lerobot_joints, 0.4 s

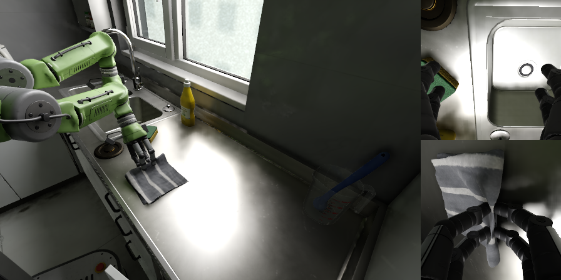R joints -55 31 22 27 108 125 82, 438 105 28, 18 -54 -82, -25 78 -57, 0, tips 18 -6 147, 18 10 146, -18 10 147, -18 -6 147. L joints 35 -29 84 48 46 -128 -64, 396 420 105, 0 0 -100, -27 96 0, 126, tips 18 72 147, 18 -72 146, -18 -72 146, -18 71 146. Torso joints 755. Camera 380 -439 513, 40 71 -59, 89 -46 5
{"right_j1.pos": -54.6, "right_j2.pos": 30.8, "right_j3.pos": 22.2, "right_j4.pos": 26.7, "right_j5.pos": 107.8, "right_j6.pos": 125.5, "right_j7.pos": 82.4, "right_grip.pos": 0, "right_thumb_x.pos": 18.2, "right_thumb_y.pos": -6.1, "right_thumb_z.pos": 147.1, "right_index_x.pos": 18.4, "right_index_y.pos": 10.4, "right_index_z.pos": 146.4, "right_middle_x.pos": -18.4, "right_middle_y.pos": 10.2, "right_middle_z.pos": 146.9, "right_ring_x.pos": -18.4, "right_ring_y.pos": -6.3, "right_ring_z.pos": 146.8, "left_j1.pos": 35.0, "left_j2.pos": -28.9, "left_j3.pos": 83.7, "left_j4.pos": 47.7, "left_j5.pos": 45.6, "left_j6.pos": -128.1, "left_j7.pos": -63.6, "left_grip.pos": 100, "left_thumb_x.pos": 18.2, "left_thumb_y.pos": 71.6, "left_thumb_z.pos": 146.6, "left_index_x.pos": 18.4, "left_index_y.pos": -72.2, "left_index_z.pos": 146.3, "left_middle_x.pos": -18.4, "left_middle_y.pos": -72.2, "left_middle_z.pos": 146.4, "left_ring_x.pos": -18.4, "left_ring_y.pos": 71.5, "left_ring_z.pos": 146.4, "t1.pos": 755.1}

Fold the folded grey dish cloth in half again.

{"right_j1.pos": -54.5, "right_j2.pos": 30.7, "right_j3.pos": 22.4, "right_j4.pos": 26.9, "right_j5.pos": 107.8, "right_j6.pos": 125.5, "right_j7.pos": 82.3, "right_grip.pos": 22, "right_thumb_x.pos": 18.2, "right_thumb_y.pos": -25.4, "right_thumb_z.pos": 147.0, "right_index_x.pos": 18.4, "right_index_y.pos": 25.3, "right_index_z.pos": 147.2, "right_middle_x.pos": -18.4, "right_middle_y.pos": 25.0, "right_middle_z.pos": 146.6, "right_ring_x.pos": -18.4, "right_ring_y.pos": -24.7, "right_ring_z.pos": 146.7, "left_j1.pos": 35.0, "left_j2.pos": -28.8, "left_j3.pos": 83.7, "left_j4.pos": 47.7, "left_j5.pos": 45.6, "left_j6.pos": -128.1, "left_j7.pos": -63.6, "left_grip.pos": 100, "left_thumb_x.pos": 18.2, "left_thumb_y.pos": 71.6, "left_thumb_z.pos": 146.6, "left_index_x.pos": 18.4, "left_index_y.pos": -71.7, "left_index_z.pos": 146.2, "left_middle_x.pos": -18.4, "left_middle_y.pos": -71.7, "left_middle_z.pos": 146.3, "left_ring_x.pos": -18.4, "left_ring_y.pos": 71.8, "left_ring_z.pos": 146.3, "t1.pos": 755.2}
